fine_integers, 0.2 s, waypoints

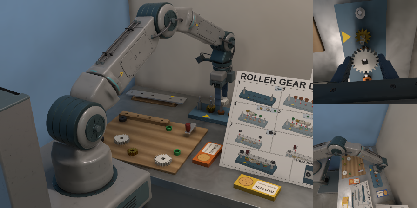R 726 -37 78, 0 0 -100, 99 12 0, 53. Base. Camera -538 -693 765, 72 54 -44, 58 -81 -5
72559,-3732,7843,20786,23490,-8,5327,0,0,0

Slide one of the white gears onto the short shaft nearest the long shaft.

72560,-3720,6493,20787,23489,-4,4200,-1,3,-2
